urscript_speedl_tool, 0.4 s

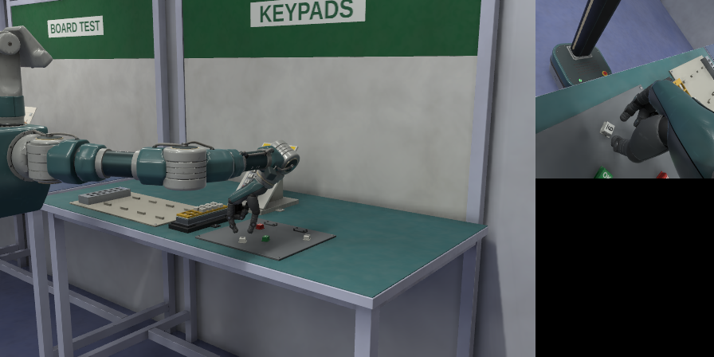R -68 438 1495, 0 100 0, -99 0 13, 13, tips 15 27 124, 15 67 126, 7 44 74, -10 40 66, -21 39 60. Base. Camera 1300, 0 20 98, 100 0 0

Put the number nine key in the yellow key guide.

speedl(in_tool([0.014, 0.000, 0.018, 0.00, 0.00, 0.00]), a=5)
rq_move(221)
set_thumb([0.000, 0.000, 0.000])
set_index([0.000, 0.000, 0.000])
set_middle([0.000, 0.000, 0.000])
set_ring([0.000, 0.000, 0.000])
set_little([0.000, 0.000, 0.000])
set_base([0.000, 0.000, 0.000])
